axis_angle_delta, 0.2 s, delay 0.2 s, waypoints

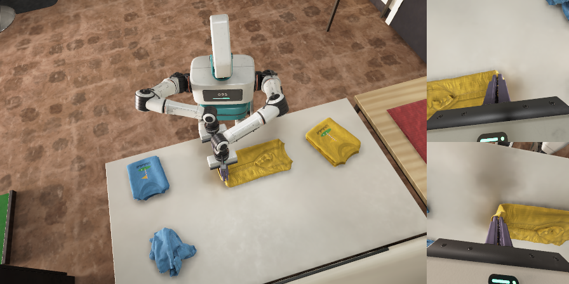R 413 -31 97, 26 8 -96, -30 95 -1, 3. L 549 10 97, 23 6 -97, 29 -96 1, 4. Base. Camera 1042 52 1344, -49 -7 -87, -3 100 -7

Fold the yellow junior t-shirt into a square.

right position: -1.1 5.0 4.0; rotation: -0.19 0.96 -0.21 1.8; gripper: 0.2
left position: -1.1 5.0 4.0; rotation: 0.12 0.97 0.23 1.7; gripper: 0.3
base: 0.0 0.0 0.0
